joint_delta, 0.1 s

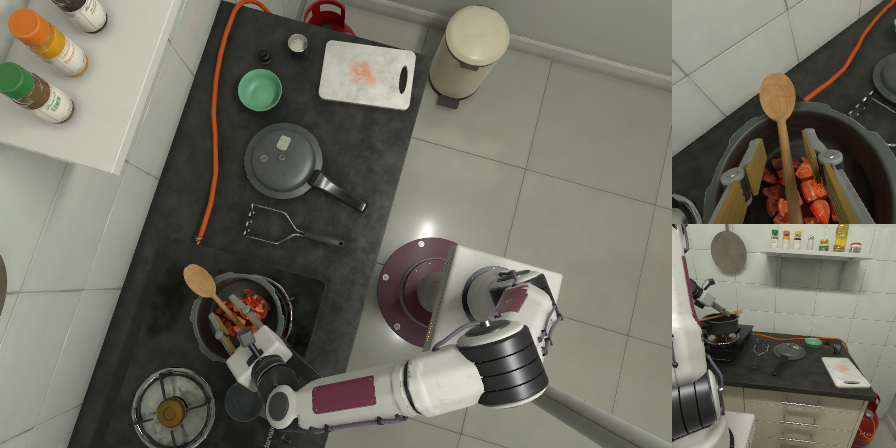R joints -35 23 100 117 -49 108, 615 190 1080, 69 -33 -64, -49 -86 -9, 42. Camera 414 62 2031, 4 -12 -99, -96 -28 0

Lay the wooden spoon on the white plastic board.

R500504500498502504500
